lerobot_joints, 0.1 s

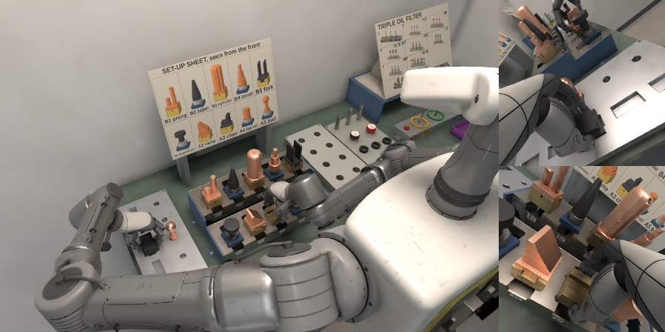R joints 41 27 -81 122 7 -99 95, 476 -4 62, -1 1 -100, 100 -2 -1, 50, tips 13 17 134, 26 83 136, 8 83 136, -11 46 60. L joints 43 62 -57 79 114 -63 -81, 596 381 25, -1 -1 -100, -1 100 -1, 38, tips 14 -23 134, 26 -78 135, 7 -77 135, -11 -43 72. Torso joints 868. Base. Camera -81 415 975, 61 -35 -71, -50 -86 0
{"right_j1.pos": 41.3, "right_j2.pos": 27.2, "right_j3.pos": -81.2, "right_j4.pos": 121.9, "right_j5.pos": 6.7, "right_j6.pos": -99.3, "right_j7.pos": 95.5, "right_grip.pos": 48, "right_thumb_x.pos": 13.0, "right_thumb_y.pos": 16.7, "right_thumb_z.pos": 134.1, "right_index_x.pos": 25.9, "right_index_y.pos": 82.6, "right_index_z.pos": 135.6, "right_middle_x.pos": 7.6, "right_middle_y.pos": 83.0, "right_middle_z.pos": 135.8, "right_ring_x.pos": -10.8, "right_ring_y.pos": 46.4, "right_ring_z.pos": 60.2, "left_j1.pos": 43.5, "left_j2.pos": 61.9, "left_j3.pos": -57.2, "left_j4.pos": 78.9, "left_j5.pos": 114.4, "left_j6.pos": -62.6, "left_j7.pos": -80.8, "left_grip.pos": 37, "left_thumb_x.pos": 14.1, "left_thumb_y.pos": -23.0, "left_thumb_z.pos": 133.6, "left_index_x.pos": 25.5, "left_index_y.pos": -77.9, "left_index_z.pos": 135.3, "left_middle_x.pos": 6.6, "left_middle_y.pos": -77.2, "left_middle_z.pos": 135.3, "left_ring_x.pos": -10.6, "left_ring_y.pos": -43.5, "left_ring_z.pos": 71.6, "t1.pos": 867.8, "forward.pos": 0.0, "left.pos": 0.0, "turn_left.pos": 0.0}

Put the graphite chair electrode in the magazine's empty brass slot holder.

{"right_j1.pos": 41.3, "right_j2.pos": 27.2, "right_j3.pos": -81.1, "right_j4.pos": 121.9, "right_j5.pos": 6.7, "right_j6.pos": -99.3, "right_j7.pos": 95.5, "right_grip.pos": 48, "right_thumb_x.pos": 13.0, "right_thumb_y.pos": 16.7, "right_thumb_z.pos": 133.1, "right_index_x.pos": 25.8, "right_index_y.pos": 83.6, "right_index_z.pos": 135.6, "right_middle_x.pos": 7.6, "right_middle_y.pos": 84.0, "right_middle_z.pos": 135.8, "right_ring_x.pos": -10.8, "right_ring_y.pos": 46.1, "right_ring_z.pos": 60.5, "left_j1.pos": 43.5, "left_j2.pos": 61.9, "left_j3.pos": -57.2, "left_j4.pos": 78.9, "left_j5.pos": 114.4, "left_j6.pos": -62.6, "left_j7.pos": -80.8, "left_grip.pos": 31, "left_thumb_x.pos": 13.9, "left_thumb_y.pos": -25.1, "left_thumb_z.pos": 133.7, "left_index_x.pos": 25.5, "left_index_y.pos": -72.9, "left_index_z.pos": 135.3, "left_middle_x.pos": 6.6, "left_middle_y.pos": -72.2, "left_middle_z.pos": 135.3, "left_ring_x.pos": -10.6, "left_ring_y.pos": -43.5, "left_ring_z.pos": 71.7, "t1.pos": 867.8, "forward.pos": -0.1, "left.pos": -0.1, "turn_left.pos": 0.0}
